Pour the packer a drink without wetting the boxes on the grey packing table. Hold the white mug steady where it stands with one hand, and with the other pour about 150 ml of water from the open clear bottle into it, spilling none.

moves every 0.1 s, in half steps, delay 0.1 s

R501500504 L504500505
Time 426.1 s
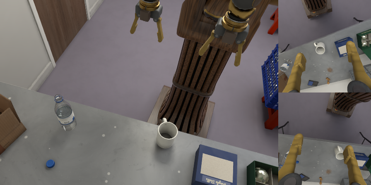C553 R516638428500600500592500462100e493545494 L574624385501600500592499462100e631534428

R497502503499502498500 L500500503500498503500
R492506499497506497500 L500502503501494504500
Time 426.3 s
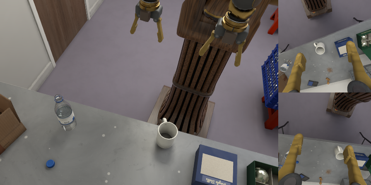C553 R516638428500600500592500462100e493545494 L574624385501600500592499462100e631534428

R482516494495512491500 L497508503502488509500
R468528488491518484500 L494514502505480515500
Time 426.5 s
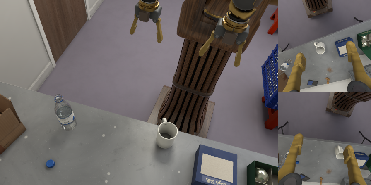C553 R515639428501600499592499460100e492546494 L573625385499600500593501463100e632534428

R456540482488526476500 L490522501505472522500
R442550478485530473500 L487528500506464526500
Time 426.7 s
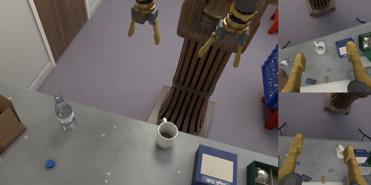C553 R512642426508600496588491454100e488550495 L573627385493600501595507471100e633534427

R437554475482534470500 L486530502508460528500
R434556475482536470500 L487532500508458530500
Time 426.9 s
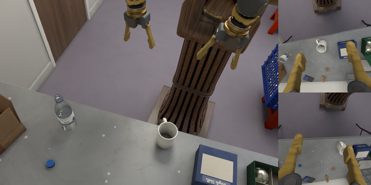C553 R508645424514599492584484449100e485553496 L572629385487599502597513479100e634534426

R434556472483538467500 L487532500508458530500
R433556473484538469500 L486532499508458530500
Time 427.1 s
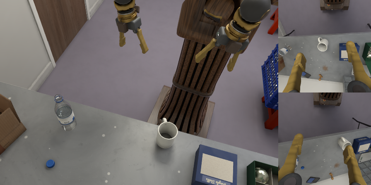C553 R503650421522597485577474441100e480559499 L570631385479598502597521491100e635534424

R433556473484538469500e454598495 L486530499508458530500
R431556475482538470500 L486530499508458530500
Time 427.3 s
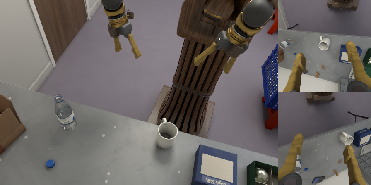C553 R497655419529593479567464435100e476566501 L569634384471596501596529503100e637535423

R431556475481538469500 L486530499508460530500
R431554475481538469500 L486532499508460530500
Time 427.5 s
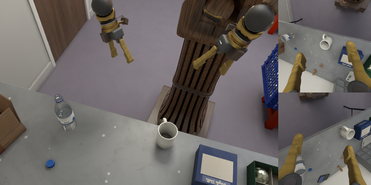C553 R490661415536588469554453430100e471577504 L568637384460592499590539518100e640536419

R434552475481538469500 L487530498509458532500
R437550475482538470500 L487532498509458532500
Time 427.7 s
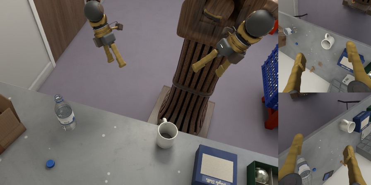C553 R485666413540583461541445427100e469584506 L566640384453588496584546529100e642538416

R443544480484538469500 L487530498508458530500
R453538482484538469500 L487530498508458530500
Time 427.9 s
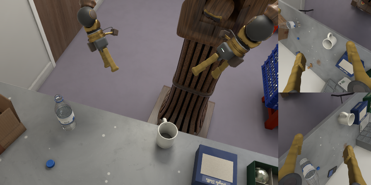C553 R481669411542579455532440426100e468587506 L565642383447585493578551537100e643539414

R461530486483538467500 L487530498508458530500
R470526486483538467500 L487530498508458530500
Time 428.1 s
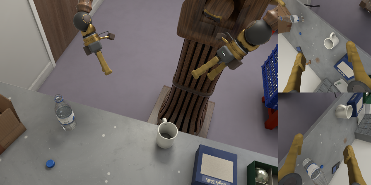C553 R477672409544572447518435426100e468593507 L564645383442580488568556547100e645541410

R474522488483538467500 L489530496508460530500
R477520488484536466500 L488530495508458530500
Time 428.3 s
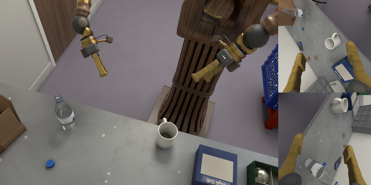C553 R474675407544565439504430428100e467598508 L563647382437576483557560556100e647546405

R477520488484536466500 L488530495508458530500
R478520490484536466500 L489532496509458532500
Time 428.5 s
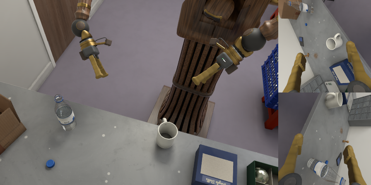C553 R472677406544558431490428432100e467602509 L562650382433570477545563563100e649551399

R478520490484538466500 L489530496509458532500
R478520490484538466500 L490530495508458530500e499606443
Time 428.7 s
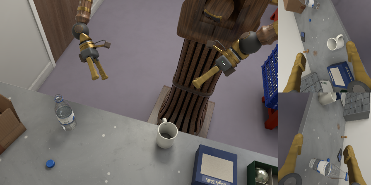C553 R470679405541549423473426438100e467607510 L561654381430564469528565571100e652562391

R478520490484536466500 L489530496508458530500e487600454
R477522491484536466500 L487532498509458529460
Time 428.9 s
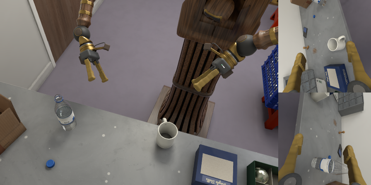C553 R469680404538544418463427443100e467609510 L560655380429560464517565574100e652566389

R477522491484536466500 L486532499509458526460
R477524491484538466500 L484534500511456525460
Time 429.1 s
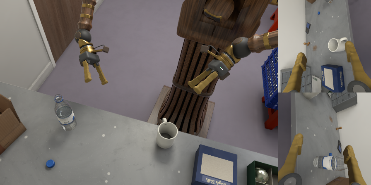C553 R466682402533537413450428451100e468612510 L559658380429555457503564577088e650573386

R477522491484538466500 L483534502511454522471
R475524492483538465500 L481534506513454521500
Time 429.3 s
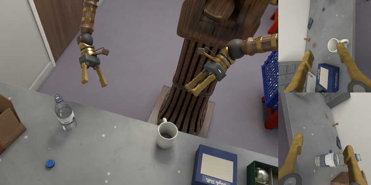C553 R464684401527530409439432460100e468616510 L558661379431552450489561578051e648580384

R477522491483536465500 L480536507513454518500
R477522491483536465500 L481536508514454517500
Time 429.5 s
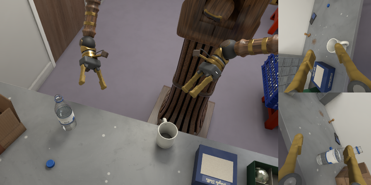C553 R462686400520523405429437470100e469620509 L556664380435550443475557578050e643587383

R475522490484536466500 L481536508514454517500
R477522491484538466500 L481536508516454518500
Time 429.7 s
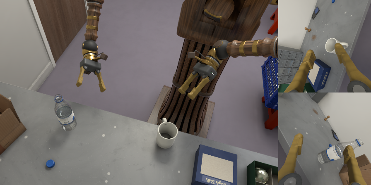C553 R460688399513517402420443480100e470623508 L554667380441550437463552576050e638593383

R475522492484538466500 L481536508516452518500
R475522492484538466500 L481538508514452517500
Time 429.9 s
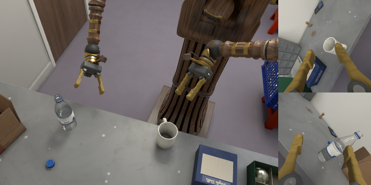C553 R458690398504512401414450491100e471627507 L552670380447550432450547573050e634598384

R475522492484536466500 L481536508514452517500
R475522492484536466500 L481536508514454517500
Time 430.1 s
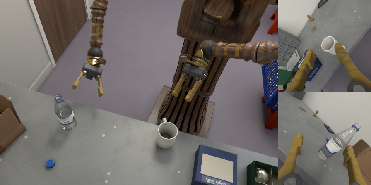C553 R456692397494508400409459502100e472631506 L551673381454551427438541567050e630604385

R475522492484536466500 L481536508514454517500
R478522493484536466500e531562460 L482538510514454517500
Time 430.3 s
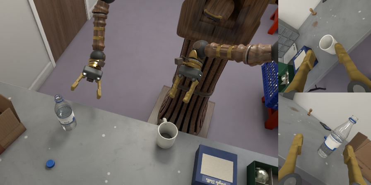C553 R453694396482503402406471516100e474636504 L549677381464552423426534558050e624612388

R476522494484536466500 L481538511516454518500
R476522494484536466500 L482538510516454518500
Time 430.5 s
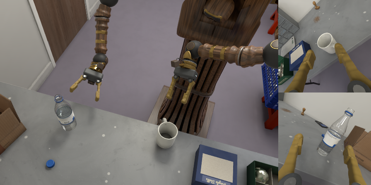C553 R451696395475502403405478524100e475638503 L547679381470553421419529551050e622615390

R480520496485532470500 L482536510514454520500
R483516496489526475500 L482536510514454517500
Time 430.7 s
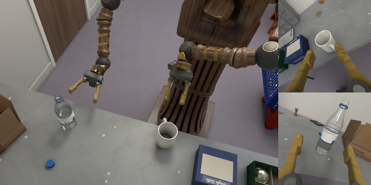C553 R449698395466500406407489534100e477642502 L546683382477556420412523541050e619620392

R489510499491518484500 L481536511514454517500
R493504501497512490500 L482538510514454517500
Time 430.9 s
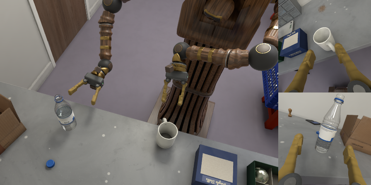C553 R447699394459500409409496541100e479644500 L544686382485558420406517530050e615624396

L487530509512462514500
L494518508
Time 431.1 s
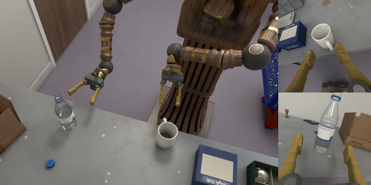C553 R447700394456500410410499544100e480645500 L542689383493561421402511517050e612628399

R503498503
L501500504501498502500
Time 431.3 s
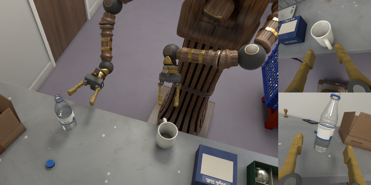C553 R447700394456501410410500544100e480646500 L542691383497562422401509511050e610630402

hold
hold
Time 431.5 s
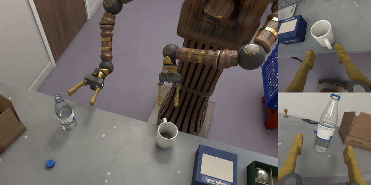C553 R447700394456501410410500544100e480646500 L542691384497562422401509511050e610631402

hold
hold
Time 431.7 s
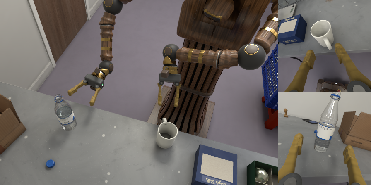C553 R447700394456501410410500544100e480646500 L541691383497563422401508511050e610631402

R504496505 L504496505
R504494505
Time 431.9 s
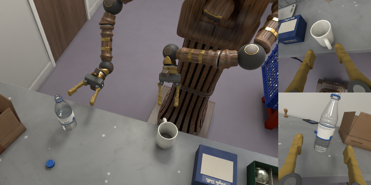C553 R447700394456501410410500544100e480646500 L541691383497563422401508511050e610631402

L502496506
hold
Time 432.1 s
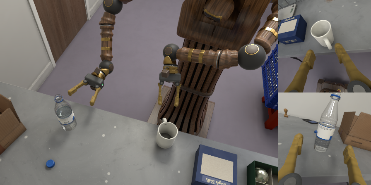C553 R447700394456501410410499544100e480645500 L542690384497563422401508511050e610630402

hold
L503498503
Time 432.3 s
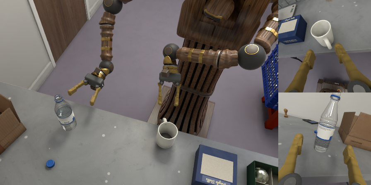C553 R447700394456501410410499544100e479645500 L542690384497563422401508511050e610630402

hold
L503500503501498502500
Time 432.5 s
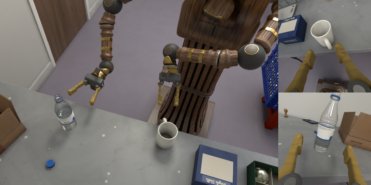C553 R447700394456501410410500544100e479645500 L542690384497563422401508511050e610630402

L497510505505486506500
L491522508509474511500
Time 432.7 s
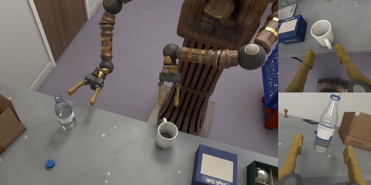C553 R447700394456501410410500544100e479645500 L542690384497563422401508510050e610630402

L487526509510468512500
L488524508509470511500
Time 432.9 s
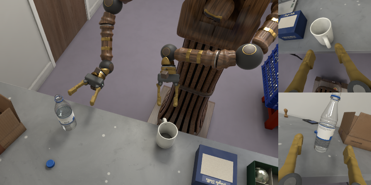C553 R447700394456501410410500544100e479645500 L541693384501565424400505503050e609632404

L494516508507478508500
L498508507504486505500
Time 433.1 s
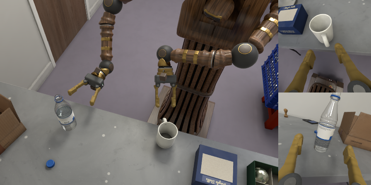C553 R447700394456501410410500544100e479645500 L539695384506567426400502494050e606634407

hold
L501500504
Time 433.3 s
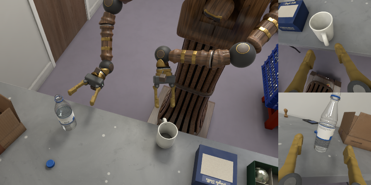C553 R447700394456501410410500544100e479645500 L539695385508568427400501490050e605635409

hold
hold
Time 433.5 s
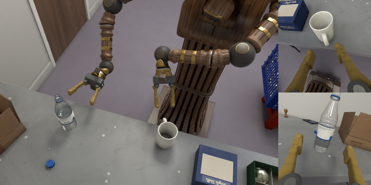C553 R447700394456501410410500544100e479645500 L539696385508568427401501490050e605635409

hold
L503496503
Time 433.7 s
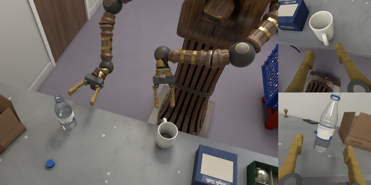C553 R447700394456501410410500544100e479645500 L539696385508568427401501490050e605635409

R504496505e507514478 Le496502501
Re504518483 Le497508497
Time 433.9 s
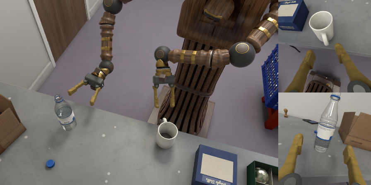C553 R447700394456501410410500544100e479645500 L539695385508568427401501490050e605635409

R503494503e498524489 Le498514494
Re495528491 Le498520491
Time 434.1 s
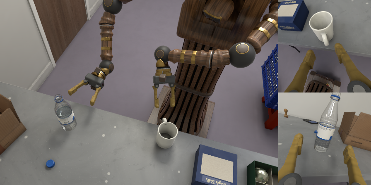C553 R447700394455501410410500545100e479646500 L539695385508568427401500490050e605635409

Re493530492 Le499522490
R503498503e495530491 Le498524491
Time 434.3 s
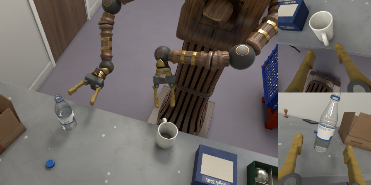C553 R447700394455501410410500545100e477648502 L539696385508568427401500490050e605637407

Re497530490 L503498503e499522493
Le497518497
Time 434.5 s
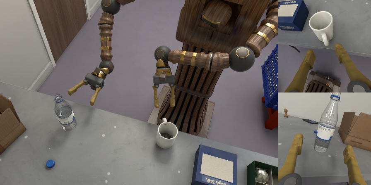C553 R447700394455501410410500545100e477648503 L539695385508568427401500490050e605638407

hold
hold
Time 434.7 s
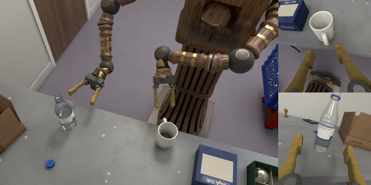C553 R447700394456501410410499544100e476650504 L539696385508568427401500490050e605640406

hold
hold
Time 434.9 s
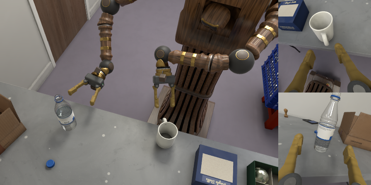C553 R447700394456501410410500544100e476650504 L539695385508568427401501490050e605640406

hold
R498498494 L502504499
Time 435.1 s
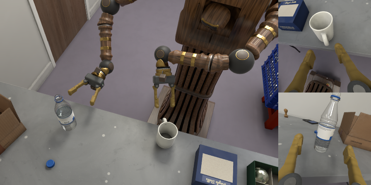C553 R447700394456501410410500544100e476650504 L539695385508568427401501490050e605640406

R490498482 L501510492498500501500
R480498462497500500500 L500520482
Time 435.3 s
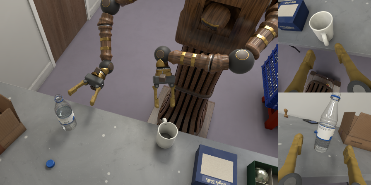C553 R447700394456500410410500544100e476650504 L539696385508568427401501490050e605640406

R470498444 L501528473
R462496428 L503536463498500501500
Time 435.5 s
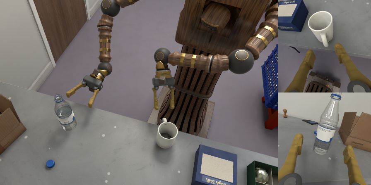C553 R444700389456500410410500544100e477651500 L539698382508568427401500490050e606641406

R458494420 L505540459
R461496423500502500500 L506540458
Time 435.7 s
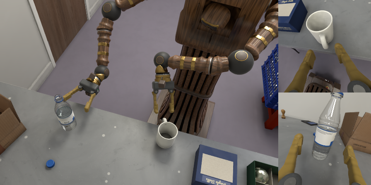C553 R441700384456499410410500544100e478652497 L539701380508567426401500490050e606642406

R468496432 L506538461
R477494449 L507530468
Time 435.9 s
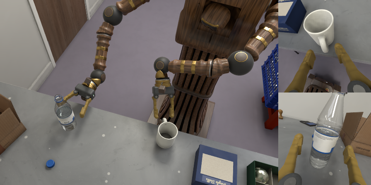C553 R437700376455499410410500545100e481654486 L539705375508567426401500489050e606643407

R486492465 L506522476
R496494483 L505512488
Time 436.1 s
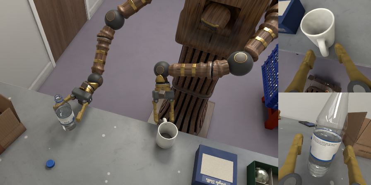C553 R435700372455499411411500545100e482655483 L539707373508567426401500490050e606644407

R500494494 L505506496
hold
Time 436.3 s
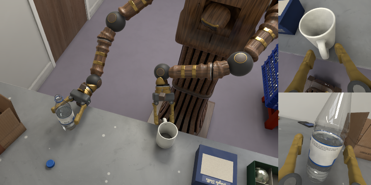C553 R434700370455499411411500545100e484655479 L539708371507567426401500490050e607644407

hold
hold
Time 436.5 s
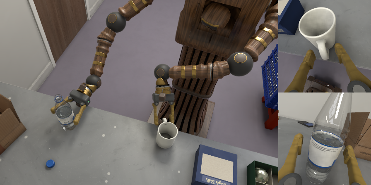C553 R434700370455499411411500545100e484655478 L539709371507567426401499490050e607645407

R509494508500500500460 L503498503500500500460
R509494508500500500460 L503498503499500498460
